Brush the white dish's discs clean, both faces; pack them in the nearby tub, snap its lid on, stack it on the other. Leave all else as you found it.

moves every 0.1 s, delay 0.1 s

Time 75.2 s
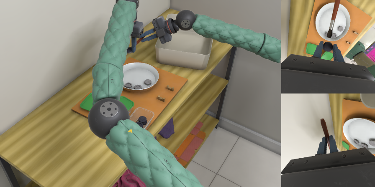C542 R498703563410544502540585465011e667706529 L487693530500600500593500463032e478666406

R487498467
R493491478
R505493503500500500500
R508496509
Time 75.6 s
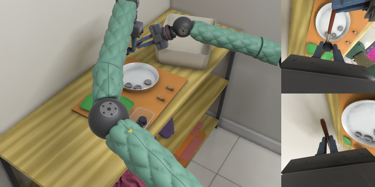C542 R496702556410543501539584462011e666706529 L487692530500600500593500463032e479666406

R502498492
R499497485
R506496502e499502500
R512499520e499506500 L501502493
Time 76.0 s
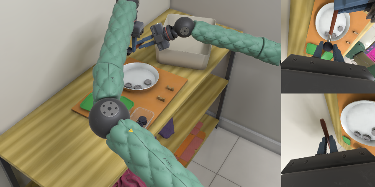C542 R497702556410543501539584461011e668706529 L487693530500600500593500463032e479666406

R510505524 L504507484500501500500
R506504519501500500500 L506514472
R504494514505501498500 L509519461500502499500e474515475
R504482510509501497500 L511521454500503499500
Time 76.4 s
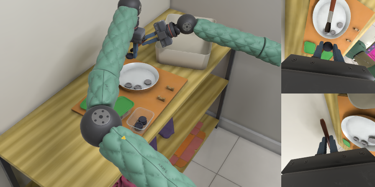C542 R501703565410543502540584463011e669707529 L490699520500600500592501462032e469669396

R505476511512500495500 L512521452500503499500
R506475513513500494500 L512523452499503500500
R505475514513500495500 L512523454499503500500e479517471
R505475514513500495500 L513523453499503499500e480516470
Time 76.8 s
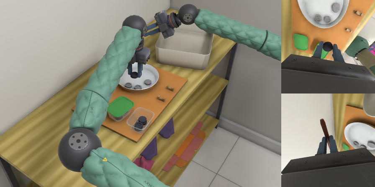C542 R503694570413548510546586479011e668699529 L495709500499600500590501457032e458675381

R505474514514500495500 L512522453499503499500e481517469
R505474513514500495500 L512523453500503499500
R505476513513500495500 L512523453500503500500
R505479511510501495500 L510520458
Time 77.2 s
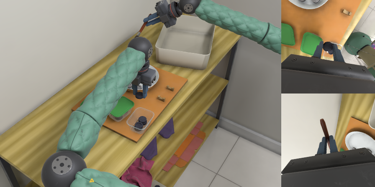C542 R505684577417552520552585496011e666692529 L500719481500600501588501453032e449681366

R504484508507501497500 L508514468499502499500
R502489504505500498500e493494499 L505509480
L502503492
hold
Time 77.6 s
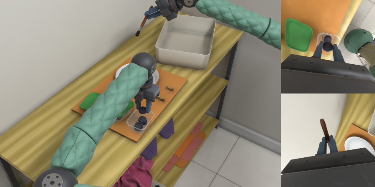C542 R506680579419553524555583502011e666688529 L502724472501600500588499452032e447684360

hold
hold
R500497498 L500508498501500501500
L500518498e499511501
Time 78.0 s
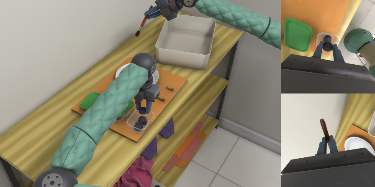C542 R506680579419553524555584502011e666688529 L502725472500600500588500452032e446685360

L499523498e499512501
L499520499
L500513499
L501504498500499500510
